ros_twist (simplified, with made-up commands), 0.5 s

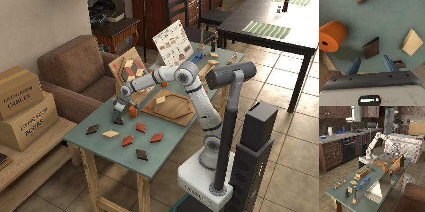R 623 215 51, 36 18 -92, -47 88 -1, 68. Base. Camera -551 1069 1179, 56 -58 -60, -72 -69 0

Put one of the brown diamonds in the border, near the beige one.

twist: {linear: {x: 0.001, y: -0.002, z: -0.036}, angular: {x: 0.01, y: -0.01, z: 0.00}}
gripper: {position: 0.062}
cmd_vel: {linear: {x: 0.000, y: 0.000}, angular: {z: 0.000}}
